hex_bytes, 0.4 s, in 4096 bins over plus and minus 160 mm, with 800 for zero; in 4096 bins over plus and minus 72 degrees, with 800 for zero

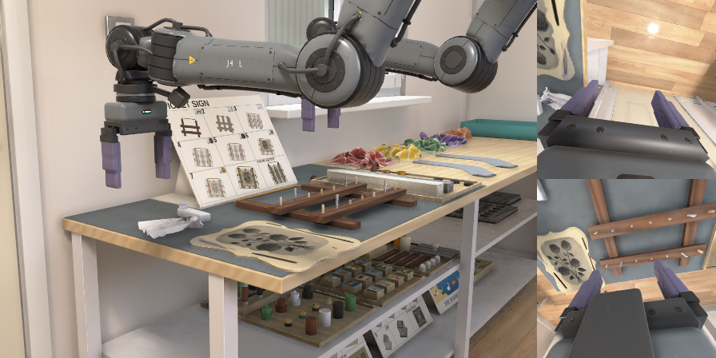R 124 135 1403, 0 100 0, 62 0 78, 94. L -216 180 981, 0 100 0, -62 0 -78, 94. Base. Camera 354, 0 19 98, 100 0 0

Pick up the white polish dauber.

800800800800800800000800800800800800800000B21739850
